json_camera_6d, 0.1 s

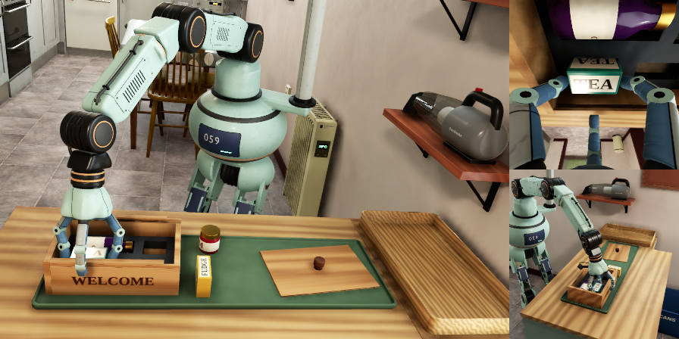R -328 175 873, -9 98 20, 94 15 -32, 81, tips 0 -51 147, 43 26 147, -39 22 146. Base. Camera 1365, 13 -90 -43
{"arm": {"position": [-0.328, 0.175, 0.873], "rotation": [0.338, -0.157, 0.928, 0.937, 0.150, -0.316], "gripper": 0.081, "thumb": [0.000, -0.051, 0.147], "index": [0.043, 0.026, 0.147], "middle": [-0.039, 0.022, 0.146]}, "base": [0.000, 0.000, 0.000]}

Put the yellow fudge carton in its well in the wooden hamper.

{"arm": {"position": [-0.327, 0.172, 0.872], "rotation": [0.338, -0.157, 0.928, 0.937, 0.150, -0.316], "gripper": 0.091, "thumb": [0.000, -0.054, 0.146], "index": [0.047, 0.027, 0.146], "middle": [-0.046, 0.027, 0.146]}, "base": [0.000, 0.000, 0.000]}
